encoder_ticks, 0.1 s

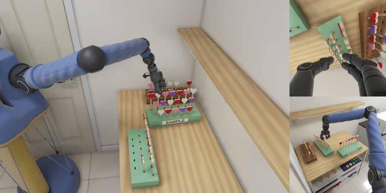R joints 6 119 -18 101 -68 6 90, 551 -884 273, 15 -31 -94, 98 20 9, 22, tips 0 -22 176, 15 22 178, -15 22 178. Torso joints 698. Base. Camera -530 -1324 1119, 70 37 -61, 47 -88 0
2121,3396,1843,3202,1278,2113,3071,22,0,-22,176,15,22,178,-15,22,178,698,0,0,2048

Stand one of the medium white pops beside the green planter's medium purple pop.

2036,3393,1916,3165,1287,2127,3022,22,0,-22,176,15,22,179,-15,23,178,698,0,0,2048
